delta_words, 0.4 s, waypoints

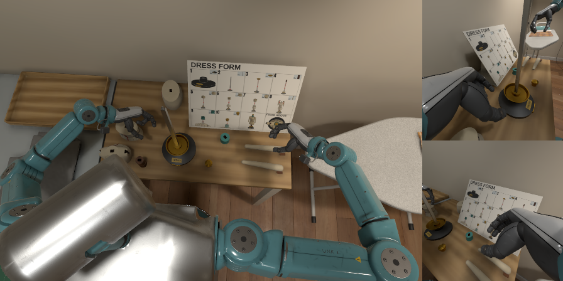R 207 873 295, -57 82 -6, -10 0 99, 32, tips 15 24 125, 24 70 125, 6 70 125. L -246 958 372, 42 82 -38, -69 2 -73, 32, tips 15 -14 124, 15 -79 125, 6 -43 74. Base. Camera 1095, -1 95 33, 100 1 0

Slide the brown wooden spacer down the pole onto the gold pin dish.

R right 0 open 1t500500500i500500500m500500500 L left 75 down 24 near 63 tipnear 1 ccw 7 open 1t500500500i500500500m500500500 B500500500
